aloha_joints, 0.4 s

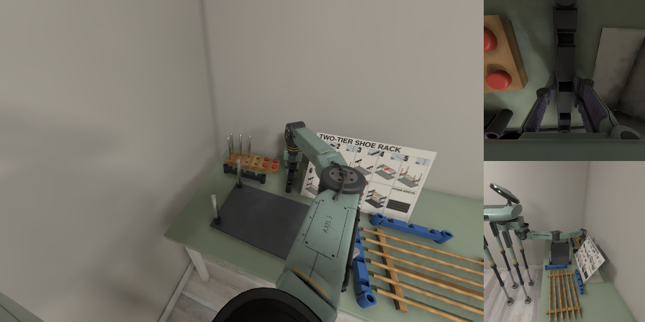R joints 23 92 -100 51 -88 88 28, 904 -3 35, 0 -12 -99, 1 -99 12, 25. Torso joints 604. Base. Camera 236 29 624, 72 26 -64, 34 -94 0
[0.401, 1.612, -1.738, 0.894, -1.538, 1.527, 0.480, 0.21, 0.604, 0.000, 0.000, 0.000]

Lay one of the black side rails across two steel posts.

[0.491, 1.708, -1.679, 1.174, -1.479, 1.589, 0.679, 0.00, 0.604, 0.000, 0.000, 0.000]
